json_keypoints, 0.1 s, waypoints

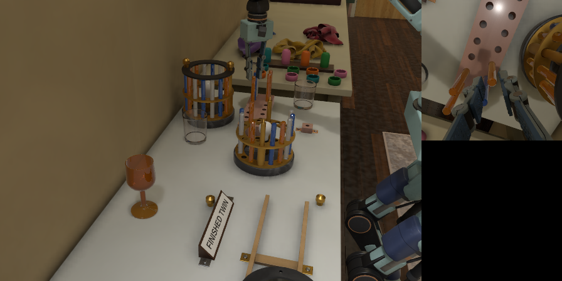R 582 -217 154, 0 1 -100, 80 60 0, 25. Base. Camera 371 1114 669, 23 -83 -51, -96 -27 0
{"arm": {"points": [582.4, -217.7, 273.6, 563.9, -230.4, 153.5, 600.2, -203.0, 153.7]}, "base": [0.0, 0.0, 0.000]}

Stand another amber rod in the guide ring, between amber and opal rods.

{"arm": {"points": [582.7, -216.1, 245.2, 564.6, -230.1, 125.2, 600.8, -202.6, 125.1]}, "base": [0.2, 0.1, 0.001]}
